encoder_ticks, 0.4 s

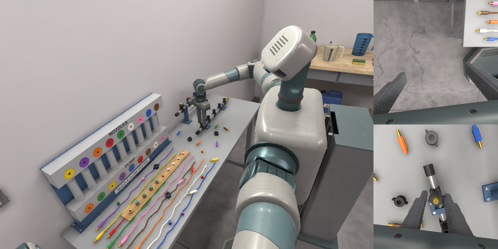R joints 71 71 -84 106 -99 80 157, 522 -469 67, 0 0 -100, 85 -53 0, 37. L joints 18 108 -22 111 105 -81 14, 397 602 261, 0 0 -100, 0 -100 0, 128. Torso joints 774. Base. Camera 75 613 876, 38 -73 -57, -91 -40 -9
2858,2859,1093,3255,920,2962,3837,37,2253,3275,1802,3312,3242,1122,2207,128,774,0,0,2048

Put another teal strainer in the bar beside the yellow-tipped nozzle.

2869,2863,1101,3262,930,2980,3839,37,2253,3275,1802,3312,3242,1122,2206,128,774,0,0,2048
